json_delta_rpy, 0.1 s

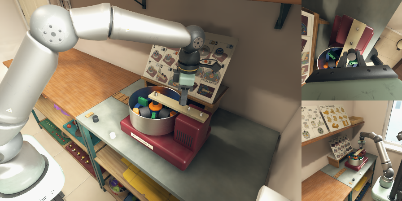R 550 -318 1102, 0 0 -100, -89 -46 0, 28. Base. Camera 64 -556 1494, 62 50 -60, 63 -78 0

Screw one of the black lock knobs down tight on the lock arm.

{"arm": {"position": {"x": 0.6, "y": -1.3, "z": -0.1}, "rotation": {"roll": -0.2, "pitch": 0.1, "yaw": 0.4}, "grip": 0.00}}
